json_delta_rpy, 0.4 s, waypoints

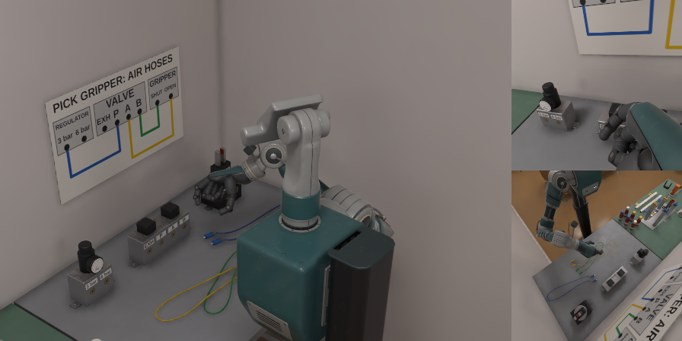R 481 -186 220, -8 69 -72, 99 14 3, 39, tips 15 10 116, 15 84 116, 6 44 74, -10 40 66, -21 39 60. Base. Camera -621 904 1224, 57 -66 -50, -75 -66 0

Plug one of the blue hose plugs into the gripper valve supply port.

{"arm": {"position": {"x": 57.4, "y": -113.1, "z": -105.2}, "rotation": {"roll": -15.4, "pitch": -3.7, "yaw": -7.5}, "grip": 0.42, "thumb": {"thumb_x": -0.2, "thumb_y": -0.2, "thumb_z": -0.2}, "index": {"index_x": -0.1, "index_y": 0.0, "index_z": 0.6}, "middle": {"middle_x": 0.0, "middle_y": 0.0, "middle_z": -0.1}, "ring": {"ring_x": 0.0, "ring_y": 0.3, "ring_z": -0.1}, "little": {"little_x": -0.4, "little_y": 0.1, "little_z": 0.2}}, "base": {"forward": 0.0, "left": -0.2, "turn_left": 0.0}}
